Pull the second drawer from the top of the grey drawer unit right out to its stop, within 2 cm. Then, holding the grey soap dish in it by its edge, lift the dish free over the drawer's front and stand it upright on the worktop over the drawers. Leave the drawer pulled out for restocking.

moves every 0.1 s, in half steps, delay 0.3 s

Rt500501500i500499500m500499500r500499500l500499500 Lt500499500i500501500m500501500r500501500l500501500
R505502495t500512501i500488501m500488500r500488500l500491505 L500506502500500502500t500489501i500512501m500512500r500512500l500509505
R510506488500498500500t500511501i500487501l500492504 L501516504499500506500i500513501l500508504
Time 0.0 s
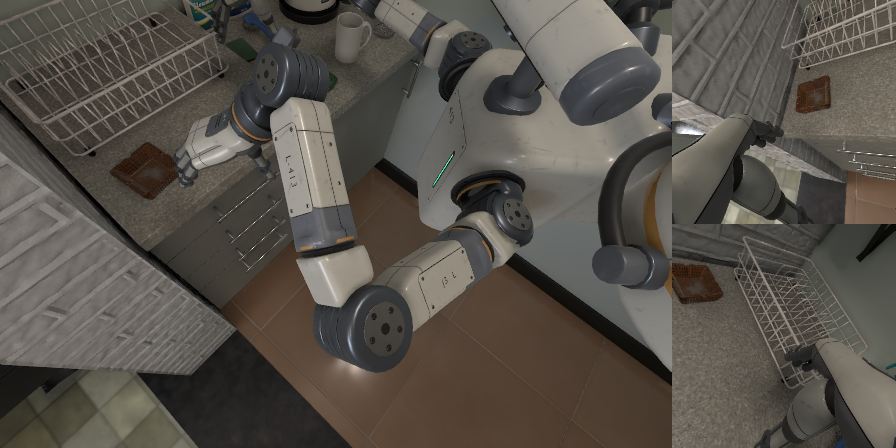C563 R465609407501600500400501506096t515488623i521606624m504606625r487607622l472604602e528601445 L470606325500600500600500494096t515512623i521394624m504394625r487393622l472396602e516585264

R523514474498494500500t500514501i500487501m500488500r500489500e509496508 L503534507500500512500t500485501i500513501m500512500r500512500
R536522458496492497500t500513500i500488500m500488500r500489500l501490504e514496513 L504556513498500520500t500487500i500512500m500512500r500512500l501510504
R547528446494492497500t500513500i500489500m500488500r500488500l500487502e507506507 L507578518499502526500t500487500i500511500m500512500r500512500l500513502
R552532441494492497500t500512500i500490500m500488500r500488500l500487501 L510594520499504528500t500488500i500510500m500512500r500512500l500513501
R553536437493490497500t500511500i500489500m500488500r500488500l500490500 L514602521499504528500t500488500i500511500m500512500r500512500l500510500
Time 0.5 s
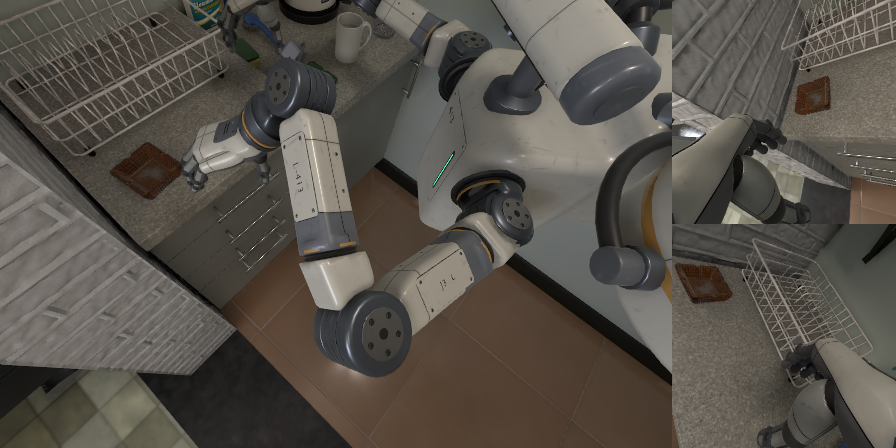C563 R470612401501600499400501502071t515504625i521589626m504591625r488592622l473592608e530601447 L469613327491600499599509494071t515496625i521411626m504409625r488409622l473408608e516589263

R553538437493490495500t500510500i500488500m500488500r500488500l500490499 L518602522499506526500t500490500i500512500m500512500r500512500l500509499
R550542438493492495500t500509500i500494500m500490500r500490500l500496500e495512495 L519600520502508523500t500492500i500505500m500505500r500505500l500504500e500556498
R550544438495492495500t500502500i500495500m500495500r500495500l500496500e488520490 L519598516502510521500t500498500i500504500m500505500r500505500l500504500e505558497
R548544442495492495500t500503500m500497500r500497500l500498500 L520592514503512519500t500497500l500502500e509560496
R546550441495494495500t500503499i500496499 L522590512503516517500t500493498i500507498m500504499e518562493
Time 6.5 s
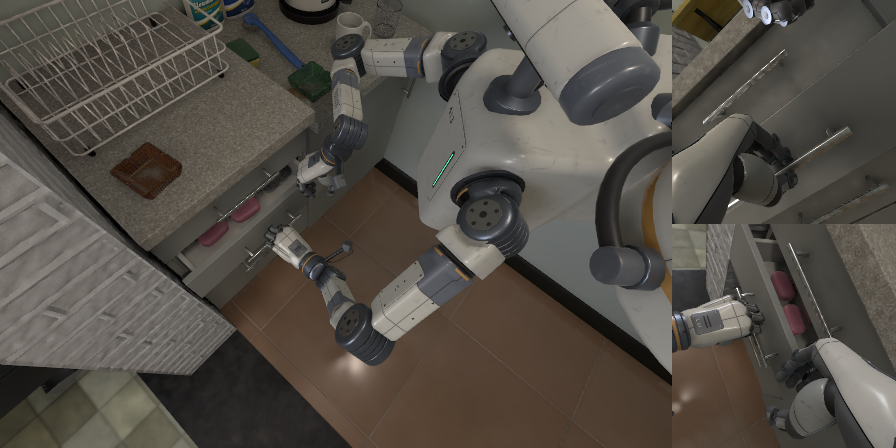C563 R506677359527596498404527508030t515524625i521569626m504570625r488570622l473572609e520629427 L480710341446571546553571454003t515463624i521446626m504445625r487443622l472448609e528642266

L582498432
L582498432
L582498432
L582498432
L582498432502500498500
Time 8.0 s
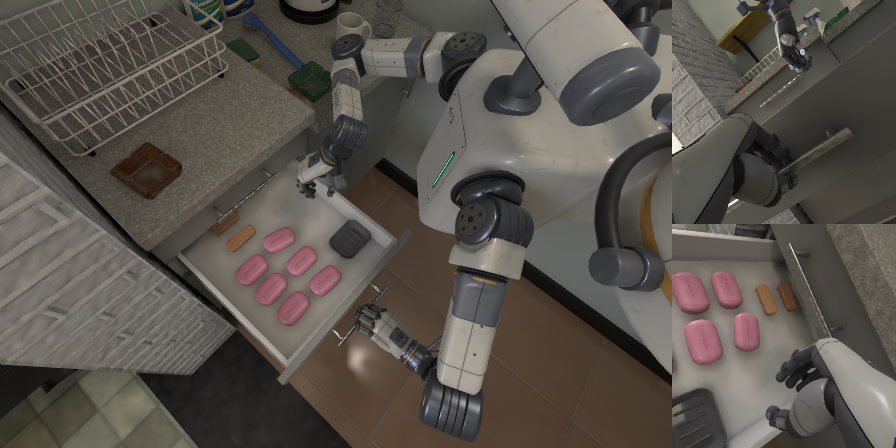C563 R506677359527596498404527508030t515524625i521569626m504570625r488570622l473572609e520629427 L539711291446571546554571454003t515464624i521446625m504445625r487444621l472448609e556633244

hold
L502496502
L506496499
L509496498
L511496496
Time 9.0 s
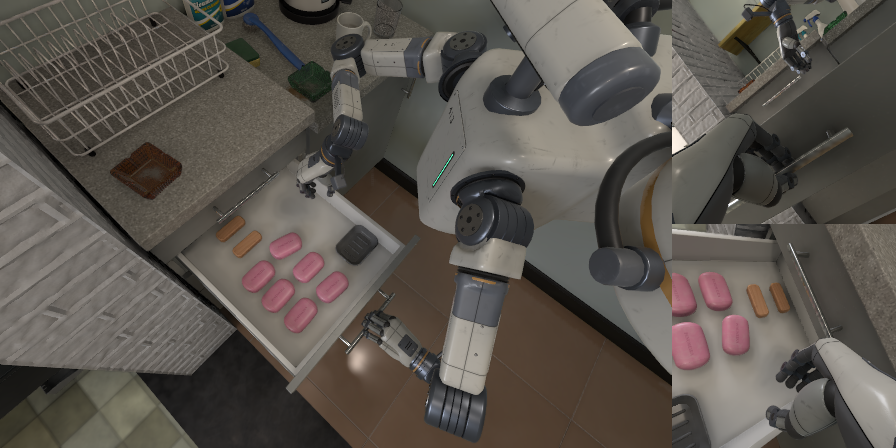C563 R506677359527596498404527508030t515524625i521569626m504570625r488570622l473572609e520629427 L543711287446571546554571454003t515464624i521446625m504445625r487444621l472448609e558634244

L511496494
L511496494
L511498496502500500500
L511498496
L511496496
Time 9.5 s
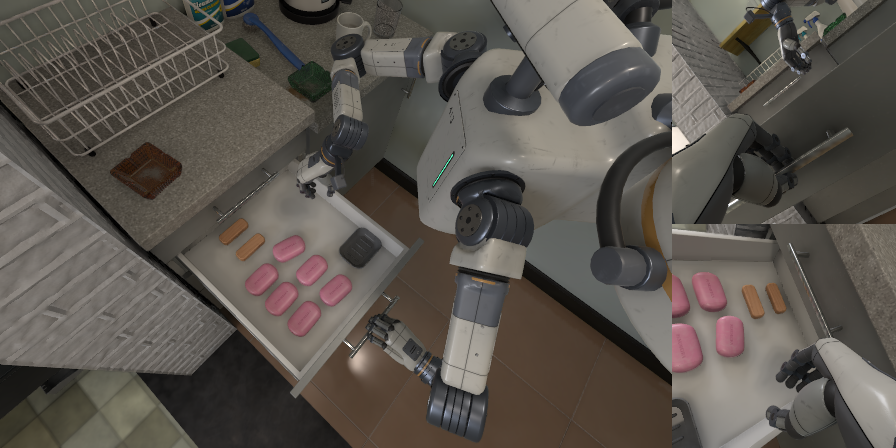C563 R506677359527596498404527508030t515524625i521569626m504570625r488570622l473572609e520629427 L545711285446571546553571454003t515464624i521446625m504445625r487444621l472448609e559634244

L514496492
L516498489
L500500500500500500500
hold
hold
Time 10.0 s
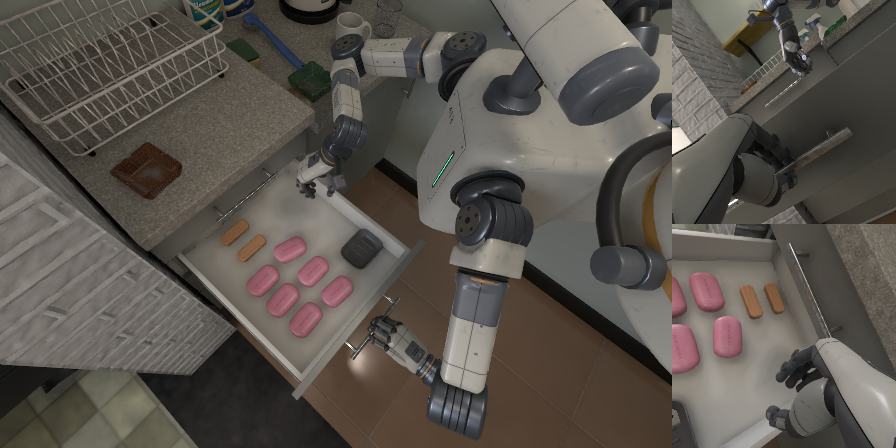C563 R506677359527596498404527508030t515524625i521569626m504570625r488570622l473572609e520629427 L546711285445569547553572455004t515463624i521445626m504444626r487442622l472448609e559635245

hold
hold
R505506495500504498500t500503500i500498500r500498500l500498500 Lt503475490i499515494m501507497r501504499
R510514488498508498500t501509498i500495499m500498499 Lt501494498i500504499m500502499r500501500
R519530475497514493500t500505499i500497500m500499500l500498500 Lt500501500i500498500m500498500r500498500l500498500
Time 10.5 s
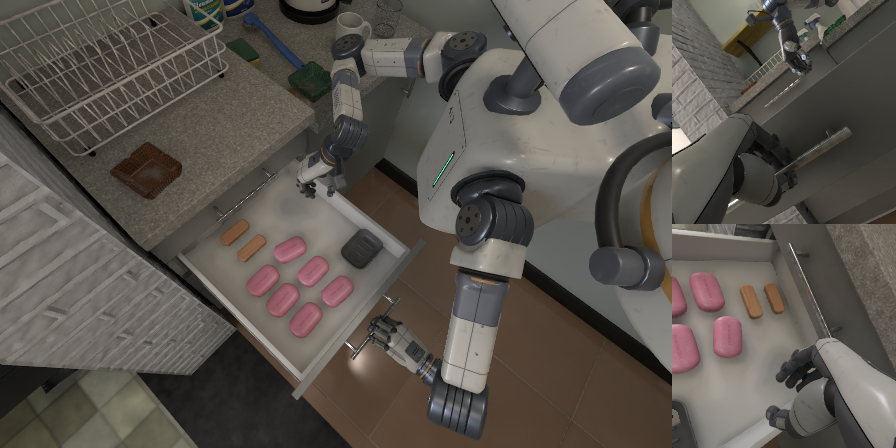C563 R506677359527596498404527508030t515524625i521569626m504570625r488570622l473572609e520629427 L546711285445570546552572454003t515463624i521445626m504444625r487443622l472449608e559635244

R527546464496522489500t500499500i500499500m500498500e491520464 Lt500503500i500496500m500496500r500496500l498496500
R535558454494528487500i500502501e494528454 Lt500505499i500492499m500494499r500493500l500492500
R546564450494532487500i500501500e499534451 L500500500t500512500i500486499m500489499r500490499l499487501
R559558458494536487500e502530456 Lt500509500i500489499r500492500l500486501e509496498
R564548471496536489500e500520465 L500498498t500505501i500494500l500491501
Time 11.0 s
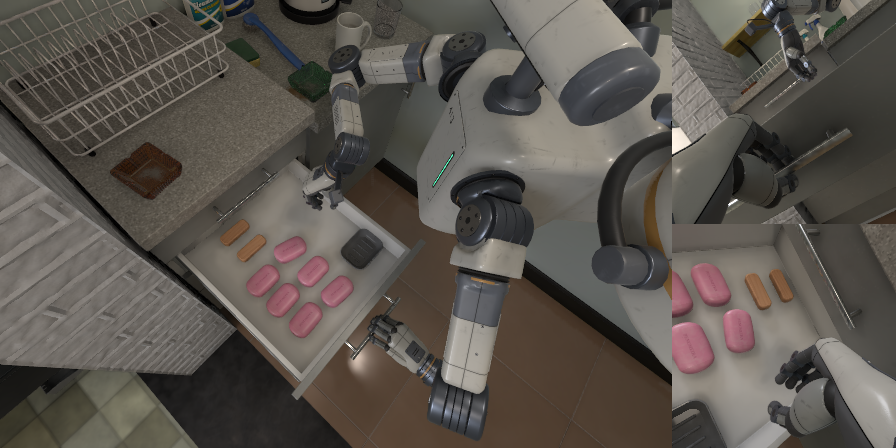C563 R512686351533594490409534522024t515528624i521566625m504568625r488568622l472570609e519634420 L546710285446570547553572455011t515467624i521441626m504440625r487439622l471445608e559635244

R560552483498530489500e509524475 L503494494i499500500l501494500
R544556492499522494500 L507488493i500501500r501500500l501497500e510488492
R525546497501512496500 L517480487i500501500m500501501e517480487
R510532500 L526472479t500505499i500495500m500495500r500494500l500493500
R502516500 L534466470t500511499i500489500m500490500r500489500l500489500
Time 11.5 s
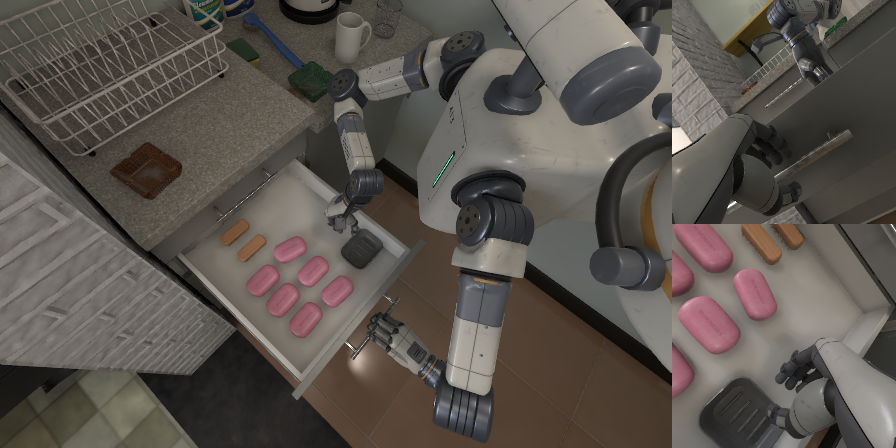C563 R527701344537590478422543545025t515527624i521567625m504568625r488568622l472570609e521642411 L547709284446570547553572455029t515475625i521431625m504431625r487431622l472430609e561633243

L542464463t500510500i500490500m500490500l500490500e521472488
L539468465
L534476470
L524486480
L516492489
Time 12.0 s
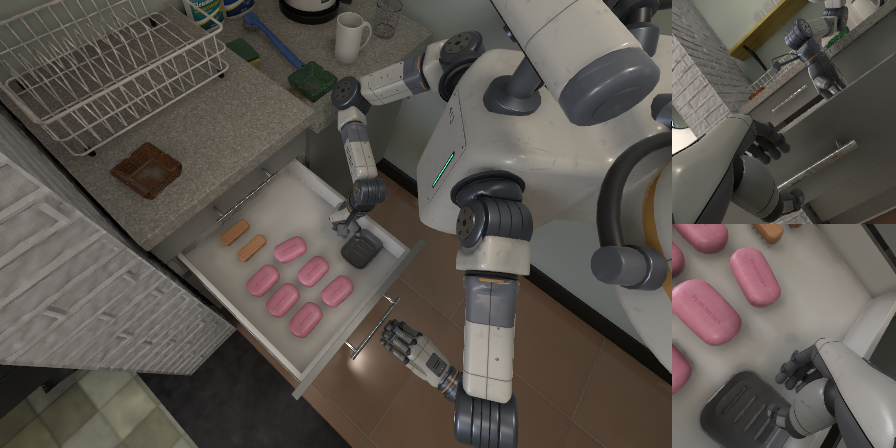C563 R529706344537590477423544547026t515527624i521567625m504568625r488568622l472570609e522644410 L556701276446570547553572454049t515485624i521421625m504421625r488421622l472419610e566626240

L507496495
hold
hold
hold
R500502500
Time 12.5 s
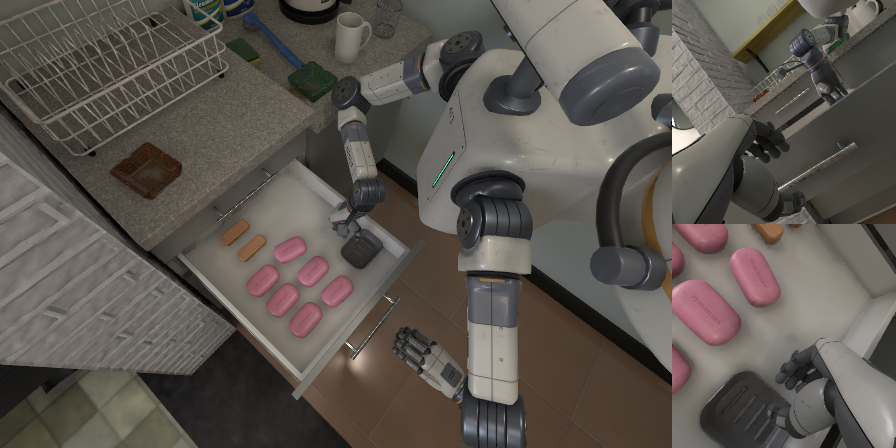C563 R529706344537590477423544547026t515527624i521567625m504568625r488568622l472570609e522644410 L560698273445570547553572454050t515486625i521421625m504421625r488420622l472419610e567626239

R500508500500502500500
R502512500
R502510500
R502510502
R502512502
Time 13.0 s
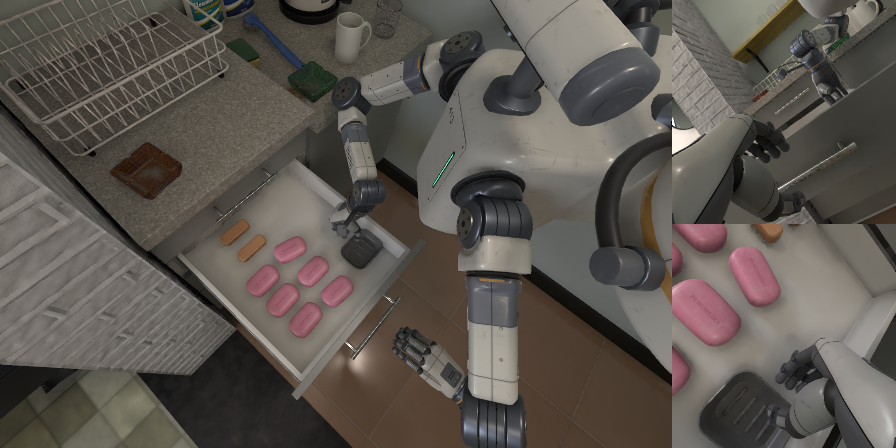C563 R529707344537590477424544548026t515527624i521567625m504568625r488568622l472570609e523645410 L560698273446570547553572454050t515486625i521421625m504421625r488420622l472419610e567626239

R500512500
R500512500500502500500
R500512500
R500512500
R500510500
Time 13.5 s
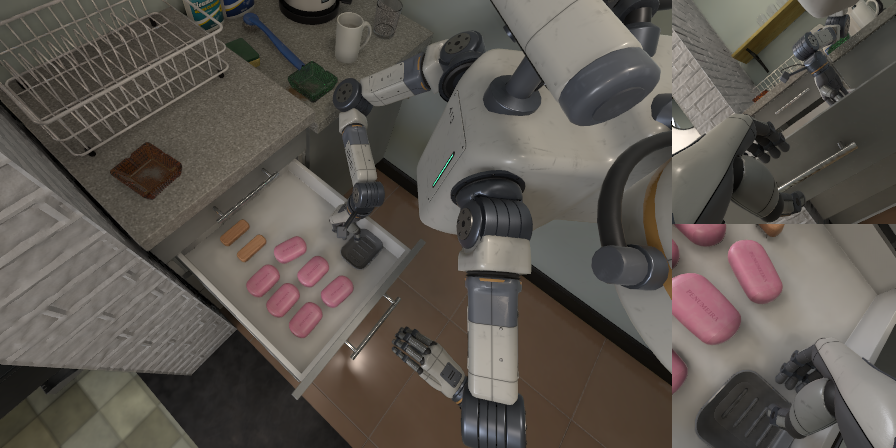C563 R529710344537590477424544548026t515527624i521567625m504568625r488568622l472570609e524646410 L560698273446570547553572454050t515486625i521421625m504421625r488420622l472419610e567626239

R500510500
R500512500
R500512500
R500510500
R500510500
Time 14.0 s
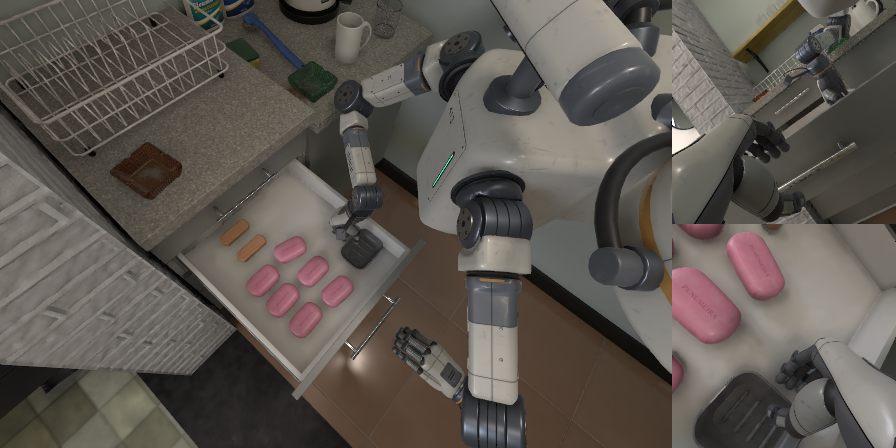C563 R529713344537590477424544548026t515527624i521567625m504568625r488568622l472570609e524647410 L560698273446570547553572454050t515486625i521421625m504421625r488420622l472419610e567626239

R500500500
R502498498i500503501
Ri500503501
hold
hold
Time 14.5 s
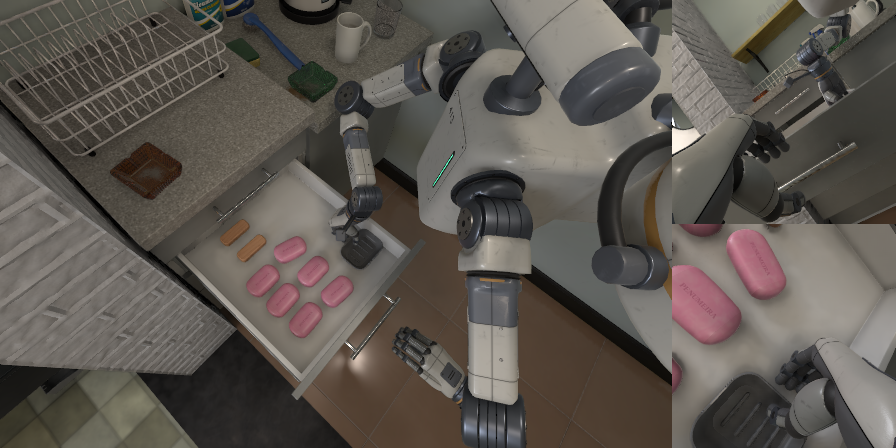C563 R529714344537590477424544548025t515527624i521566625m504567625r488568622l472570609e525647410 L560698273446570547553572454050t515486625i521421625m504421625r488420622l472419610e567626239

hold
Rt500505500i500496500m500496500r500495500l500495500
R500504500i500495500
Ri500495500m500495500r500495500l500495500
Rt500504500i500495500m500495500r500494500l500495500
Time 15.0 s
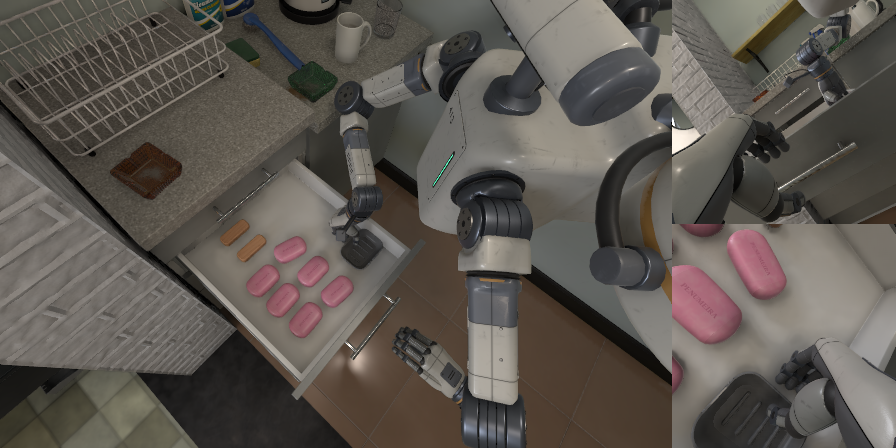C563 R529714344537590477424544548024t515527624i521566626m504567625r488567622l472569609e525647410 L560698273446570547553572454050t515486625i521421625m504421625r488420622l472419610e567626239

R502502500t500504500i500495500m500495500r500495500l500495500
Ri500494500m500495500r500494500l500495500
Rt500504500i500494500m500495500r500494500l500495500
Rt500504500i500494500m500495500r500494500l500495500
Rt499504500i500495500m500495500r500495500l500495500
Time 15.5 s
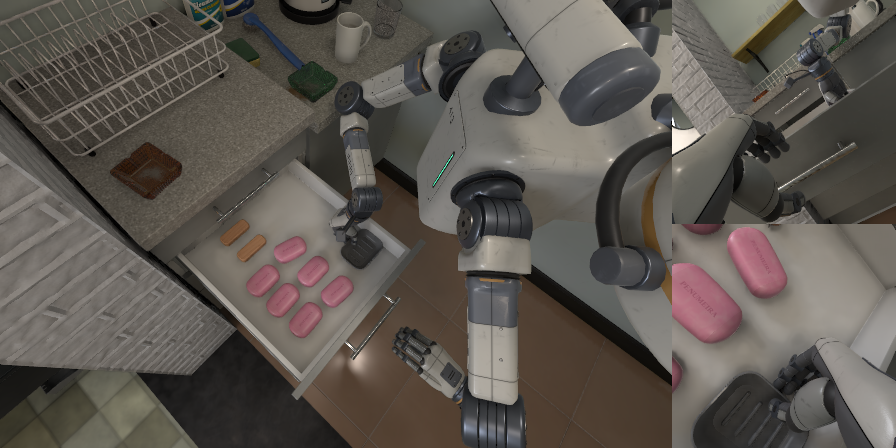C563 R529715344537590477424544548009t515534624i521557626m504559625r488558622l472561609e525647410 L560698273446570547553572454050t515486625i521421625m504421625r488420622l472419610e567626239

Rt499500500i500498499m500495500l501495500
Rt500507498i500495498m500499499r500495500l501494500
Rt502521492i499488495m500497498
R498494498t504533484i498482492m501494496l500497500
R496484497t505534482i498480490m501493496r501494497
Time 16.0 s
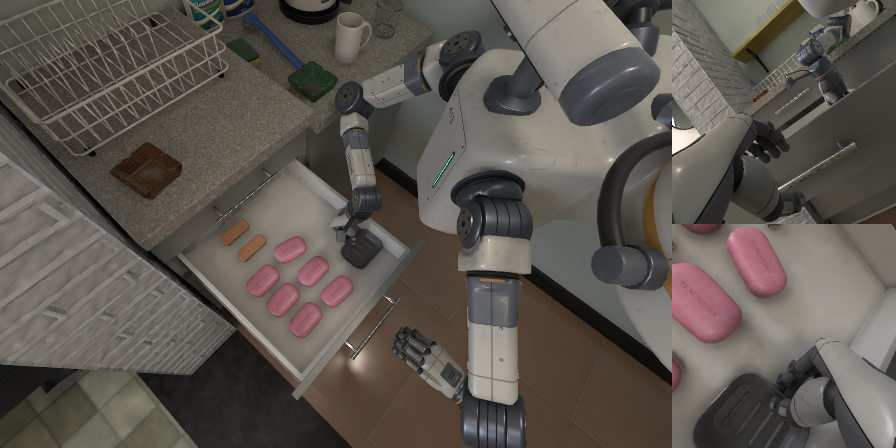C563 R529715344537590477424544548002t515536625i521553626m504552625r487551622l472553609e525647410 L560698273446570547553572454050t515486625i521421625m504421625r488420622l472419610e567626239

R493466495500500502500t504534482i497478490m501492496r501493496l500499500
R489452496r502492496
R482438499502500502500r501495497
R478430506i498477489r501497499
R477434512500498502500e475460512
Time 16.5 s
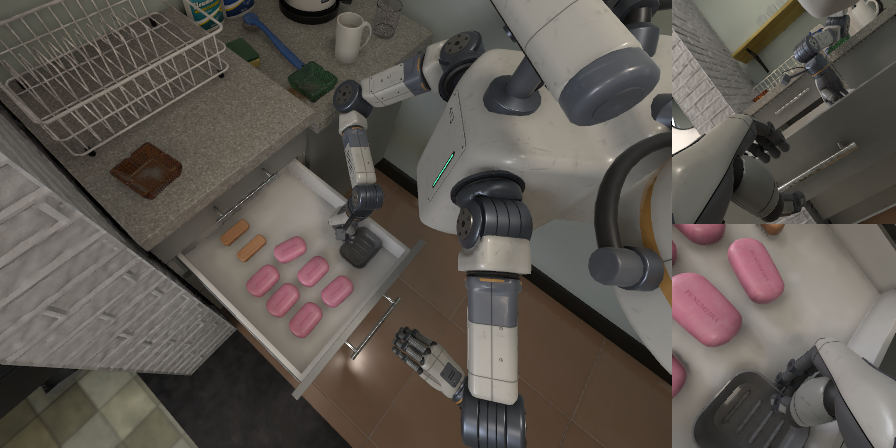C563 R527708343536590477424543548000t517539624i521553626m505551624r487547621l472550609e523645410 L560698273446570547553572454050t515486625i521421625m504421625r488420622l472419610e567626239

R479450514500498502500e475456514
R484466511e482466509
R488480508
hold
R498498502
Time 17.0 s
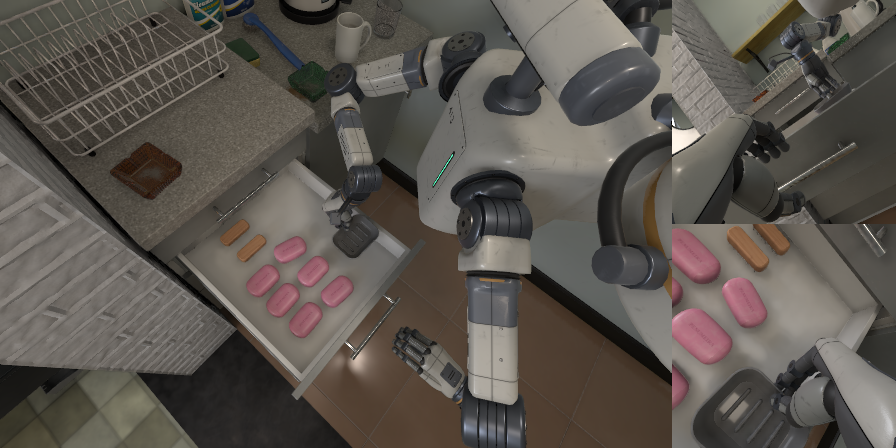C563 R522694346534591478422541548000t517539624i521553626m505551624r488547621l473549609e517635412 L560698273446570547553572454050t515486625i521421625m504421625r488420622l472419610e567626239

hold
hold
R500490502
R495478505498498498500
R481462517497494493500
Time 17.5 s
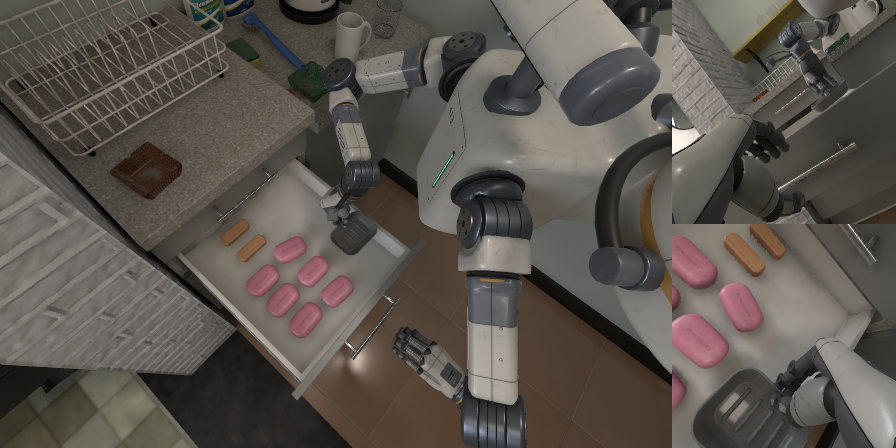C563 R521693346535591478423541548000t517539624i521553626m505551624r488547621l473549609e517635413 L560698273446570547553572454050t515486625i521421625m504421625r488420622l472419610e567626239

R466450530494488489500
R450440537490486486500t502533482i498476488m499495497
R440430538489488484500
R438420527491496484500
R441414513494504489500
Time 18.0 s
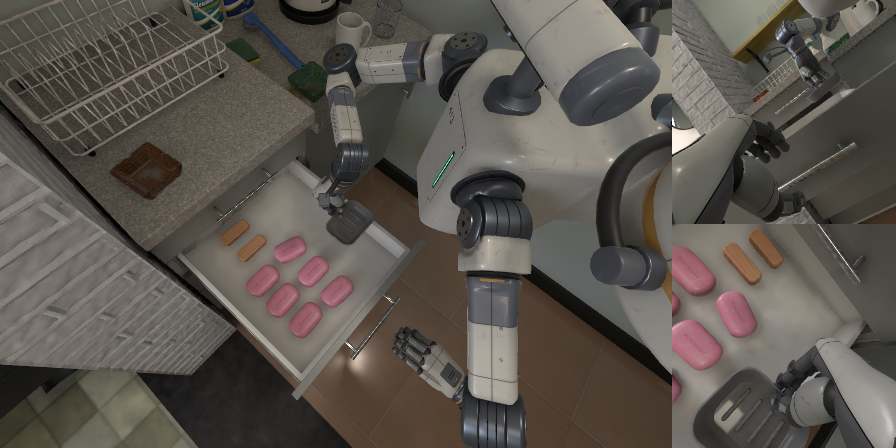C563 R515682352543588477423548541000t517539624i521553626m505551624r488547621l473549609e516627422 L560698273445570547553572454050t515486625i521421625m504421625r488420622l472419610e567626239

R445412502497512493500
R445408498499518496500
R445410500500524500500e483438485
R442412503500528502500e487420492
R438420515502532502500e495424495
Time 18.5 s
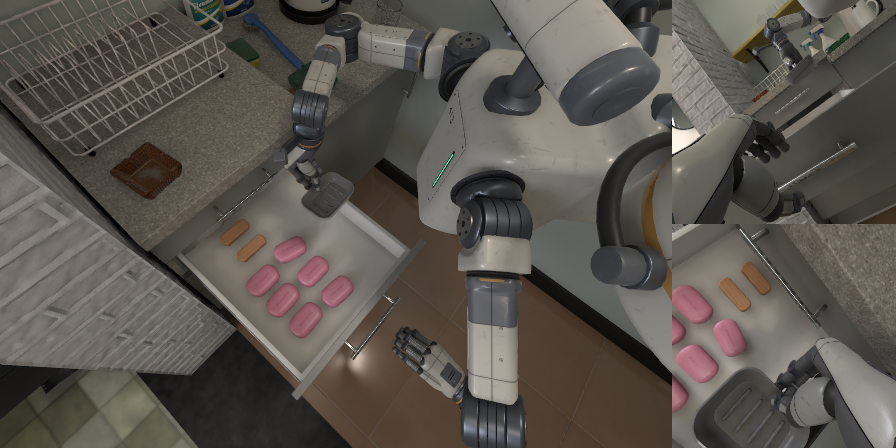C563 R499659355549582470430557542000t516539624i520553626m504551624r488547621l473549609e513614424 L560698273446570547553572454050t515486625i521421625m504421625r488420622l472419610e567626239

R432428524503534505500e499432494
R431438534505536505500e503438494
R429446544505536505500e505454497
R425454553507536505500e505454493
R424466559509534506500e504464491
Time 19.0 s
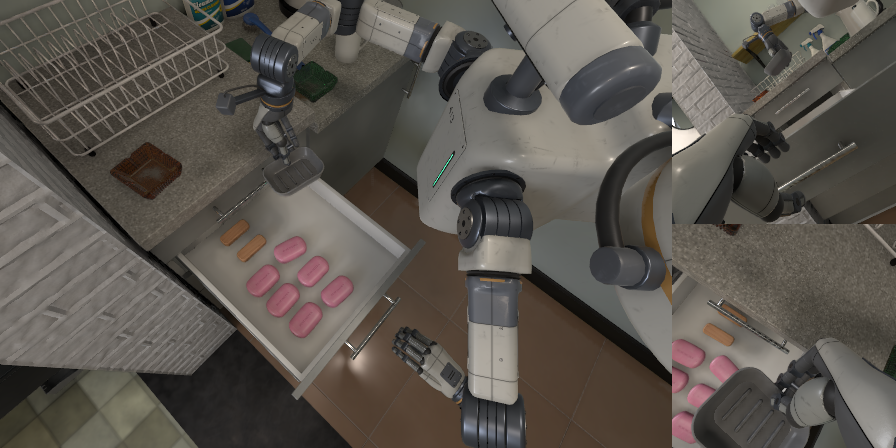C563 R481639360535584460444554563000t516539624i520553626m504551624r488547621l473549609e512594422 L560698273446570547553572454050t515486625i521421625m504421625r488420622l472419610e567626239

R425472561509534508500e500476488
R425480565509534506500
R424492569509534504500
R426504567509532504500
R440522558509526504500t501533483m501496498
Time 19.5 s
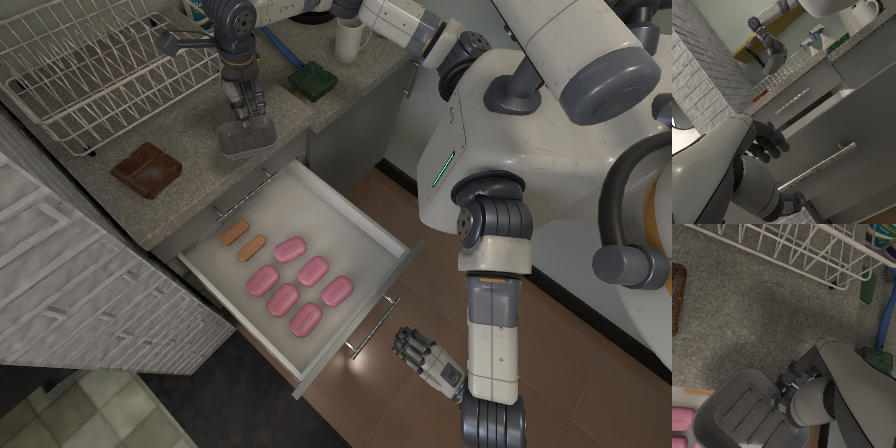C563 R460630376517589458465545582000t516539624i520553626m504551624r488547621l473549609e512586419 L560698273445570547553572454050t515486625i521421625m504421625r488420622l472419610e567626239

R455534544507518503500
R473536525504510503500
R490528508
R498514502500502500500
hold
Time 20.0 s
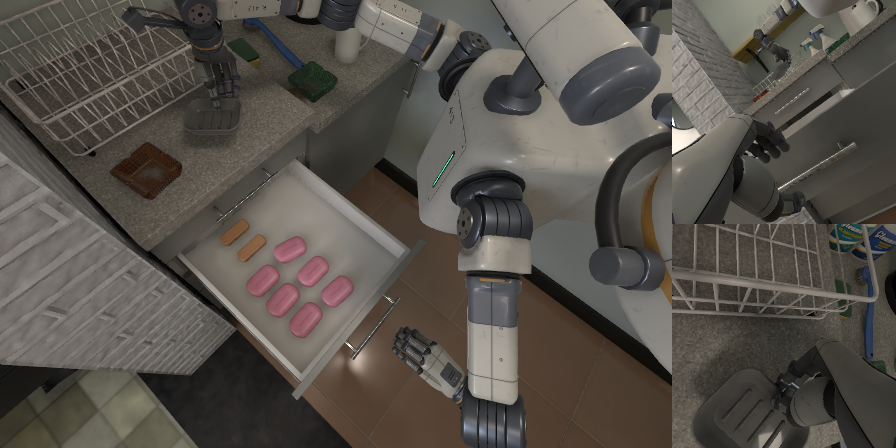C563 R445635389507592462482539590000t516539624i520553626m504551624r488547621l473549609e509589412 L560698273446570547553572454050t515486625i521421625m504421625r488420622l472419610e567626239

hold
R502500500500500502500
hold
R500498500
Ri498475487
